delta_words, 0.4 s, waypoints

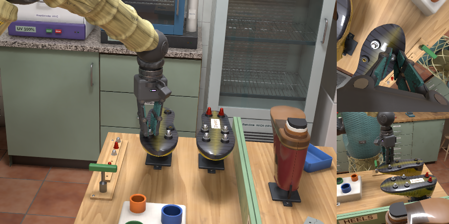R -24 584 1229, 1 100 0, -96 1 -29, 17. Camera 763, 2 40 92, 100 -5 0

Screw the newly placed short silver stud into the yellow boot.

R right 2 down 2 near 1 ccw 51
